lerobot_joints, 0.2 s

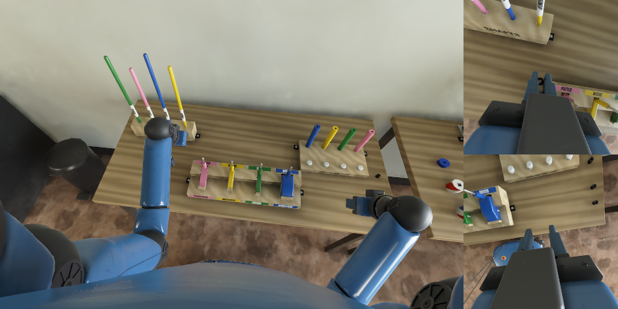R joints 33 -13 133 13 -100 -29, 378 -350 188, 41 0 -91, 1 -100 0, 34. L joints 6 8 103 2 -86 -6, 568 261 150, 43 0 -90, 0 -100 -1, 14. Torso joints 641. Base. Camera 98 8 872, 52 6 -85, 11 -99 0
{"right_j1.pos": 33.2, "right_j2.pos": -13.0, "right_j3.pos": 133.4, "right_j4.pos": 13.3, "right_j5.pos": -99.8, "right_j6.pos": -28.7, "right_grip.pos": 36, "left_j1.pos": 6.4, "left_j2.pos": 7.8, "left_j3.pos": 103.4, "left_j4.pos": 2.5, "left_j5.pos": -86.1, "left_j6.pos": -6.1, "left_grip.pos": 14, "t1.pos": 641.4, "forward.pos": 0.0, "left.pos": 0.0, "turn_left.pos": 0.0}

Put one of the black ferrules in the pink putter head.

{"right_j1.pos": 33.2, "right_j2.pos": -13.0, "right_j3.pos": 133.4, "right_j4.pos": 13.3, "right_j5.pos": -99.8, "right_j6.pos": -28.7, "right_grip.pos": 36, "left_j1.pos": -1.2, "left_j2.pos": 4.2, "left_j3.pos": 110.8, "left_j4.pos": -0.5, "left_j5.pos": -89.9, "left_j6.pos": 1.0, "left_grip.pos": 0, "t1.pos": 641.4, "forward.pos": 0.1, "left.pos": 0.0, "turn_left.pos": 0.0}
